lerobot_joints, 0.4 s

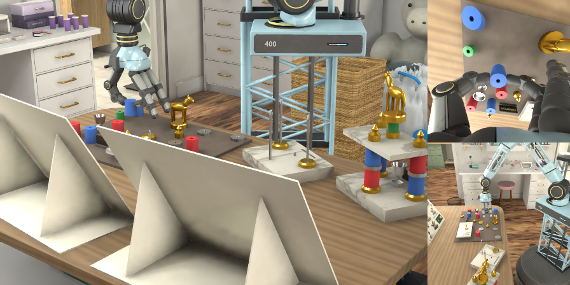R joints 71 38 27 116 -31 33 -88, 438 -446 75, 0 -1 -100, 42 91 -1, 27, tips 0 -27 157, 30 104 172, 0 23 159, -30 103 173. Torso joints 505. Camera 2351 1 659, -94 -10 -34, -10 99 -2
{"j1.pos": 71.4, "j2.pos": 37.6, "j3.pos": 27.1, "j4.pos": 116.0, "j5.pos": -31.0, "j6.pos": 33.3, "j7.pos": -87.7, "grip.pos": 18, "thumb_x.pos": 0.0, "thumb_y.pos": -27.3, "thumb_z.pos": 157.1, "index_x.pos": 30.3, "index_y.pos": 104.2, "index_z.pos": 172.3, "middle_x.pos": 0.0, "middle_y.pos": 23.1, "middle_z.pos": 159.2, "ring_x.pos": -30.3, "ring_y.pos": 102.7, "ring_z.pos": 172.8, "t1.pos": 504.6}

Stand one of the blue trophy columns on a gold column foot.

{"j1.pos": 71.8, "j2.pos": 37.0, "j3.pos": 27.6, "j4.pos": 115.9, "j5.pos": -30.5, "j6.pos": 33.9, "j7.pos": -88.2, "grip.pos": 8, "thumb_x.pos": 0.0, "thumb_y.pos": -19.2, "thumb_z.pos": 153.9, "index_x.pos": 30.3, "index_y.pos": 98.2, "index_z.pos": 174.8, "middle_x.pos": 0.0, "middle_y.pos": 9.9, "middle_z.pos": 153.7, "ring_x.pos": -30.3, "ring_y.pos": 95.3, "ring_z.pos": 175.8, "t1.pos": 504.7}
